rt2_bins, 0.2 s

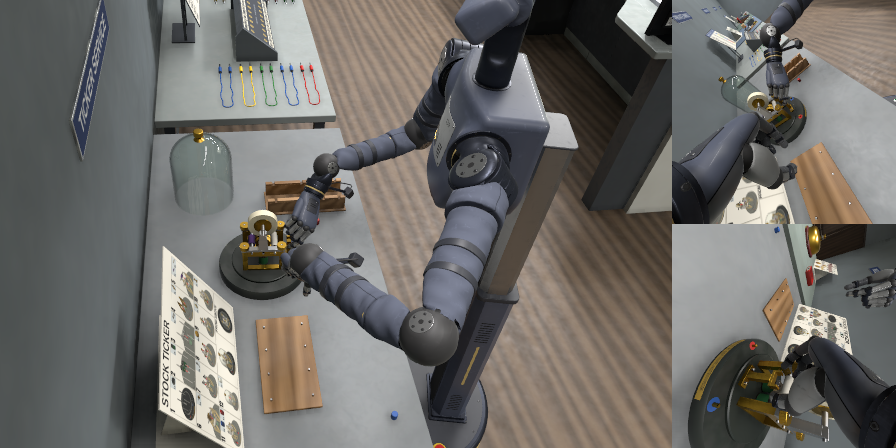R 457 -50 115, 57 13 -81, -19 98 2, 24, tips 15 20 124, 15 74 126, 6 44 73, -10 40 65, -21 40 58. L 394 214 242, 0 0 -100, -23 97 0, 15, tips 15 -25 124, 15 -68 126, 6 -43 74, -10 -40 66, -21 -39 60. Base. Camera 346 1100 1311, -1 -72 -70, -99 -7 8

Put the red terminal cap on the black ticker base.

0 127 125 147 128 128 128 211 128 130 128 128 126 128 128 128 129 128 128 128 128 128 128 128 128 128 128 128 128 215 128 128 128 128 128 128 128 128 128 128 128 128 128 128 128 128 128 128
